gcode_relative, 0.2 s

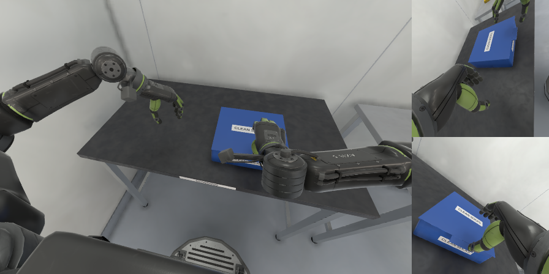R 429 -75 968, 43 0 -90, 90 -1 43, 83, tips 15 -2 125, 22 96 125, 4 96 126, -12 96 121, -27 96 107. L 462 219 990, 1 0 -100, -62 78 0, 52, tips 15 -13 124, 21 -80 125, 4 -80 126, -12 -81 121, -28 -83 109. Base. Head 11 49. Camera 98 17 1343, 64 13 -75, 20 -98 0

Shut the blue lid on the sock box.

T1 G91 G1 X6.9 Y-0.4 Z20.5 A0.0 B0.0 C0.0 S83.1
